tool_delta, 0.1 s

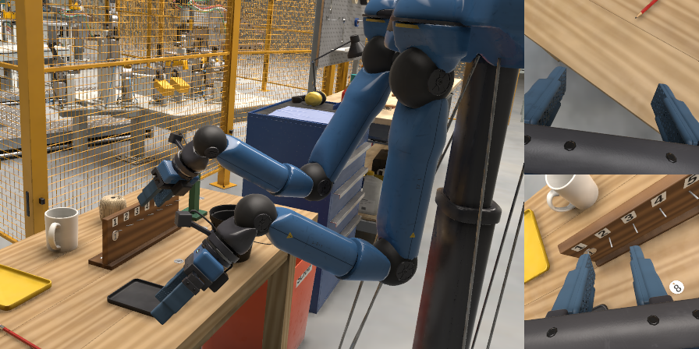R -229 466 1288, -61 75 26, 61 25 75, 40. L -132 512 883, -66 71 -24, -10 24 97, 94. Base. Camera 635, 2 29 96, 100 -8 0

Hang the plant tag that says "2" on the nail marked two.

R548525497495490499500 L500500501500500500500 B500500500
